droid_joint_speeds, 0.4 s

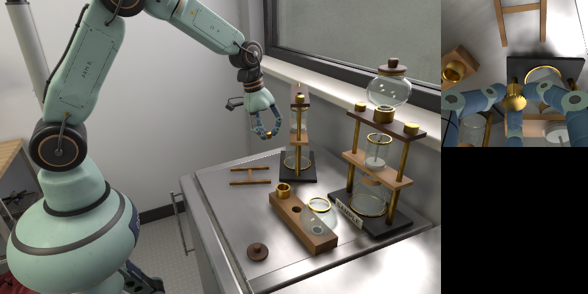R joints -5 27 98 -11 42 -17, 553 19 179, 18 -11 -98, 85 51 10, 21, tips 0 -18 146, 16 9 146, -17 10 146. Torso joints 314. Base. Camera 197 -715 589, 23 85 -48, 94 -32 -11

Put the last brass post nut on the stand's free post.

[-0.17, 0.01, -0.59, 0.06, 0.57, -0.15, 0.95, 0.000, 0.000, 0.000, 0.000, 0.000, 0.000, 0.000, 0.000, 0.000, 0.000, 0.000, 0.000, 0.000]
